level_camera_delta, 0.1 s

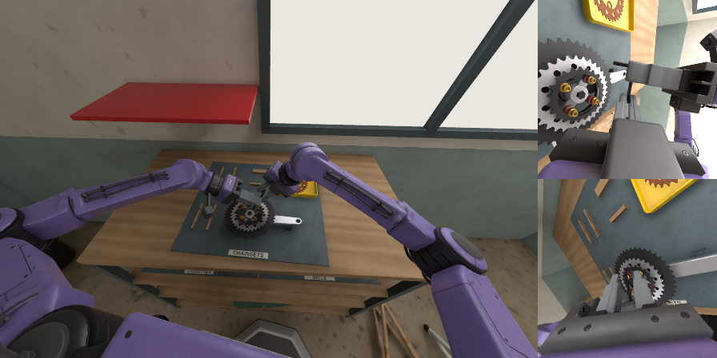R -12 450 383, -52 82 25, 74 58 -35, 24. L -39 450 337, 84 54 -3, 52 -82 -25, 4. Base. Head 13 46. Camera 596, 0 72 70, 100 0 0

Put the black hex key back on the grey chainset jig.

R518484492494507498500 L500500500500500500496 B500500500 E500500
